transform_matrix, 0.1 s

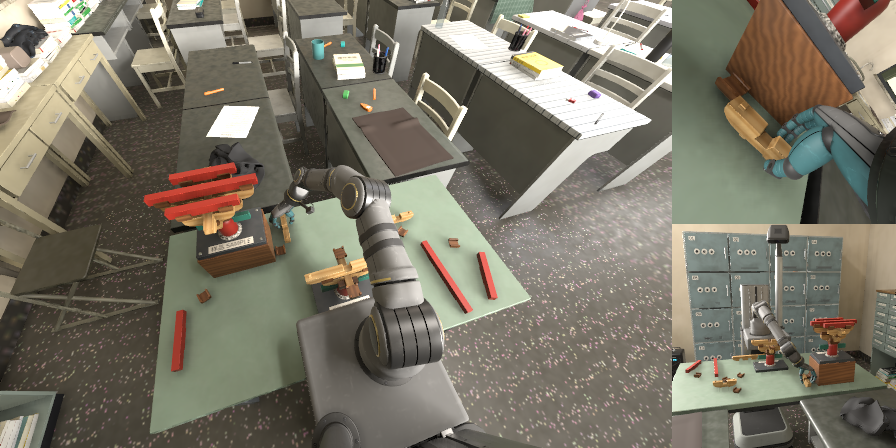R 564 167 27, 1 -1 -100, 2 100 -1, 35, tips 12 16 104, 18 63 105, 4 64 105. Base. Head -17 55. Camera 9 138 766, 55 -17 -82, -30 -96 0
matrix: -1.000 0.024 0.007 0.564 0.024 1.000 -0.006 0.167 -0.007 -0.005 -1.000 0.027; gripper: 0.035; thumb: 0.012 0.016 0.104; index: 0.018 0.063 0.105; middle: 0.004 0.064 0.105
base: 0.000 0.000 0.000
head: -0.300 0.958

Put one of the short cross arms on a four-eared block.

gripper: 0.030; thumb: 0.013 0.022 0.104; index: 0.018 0.058 0.105; middle: 0.004 0.058 0.105
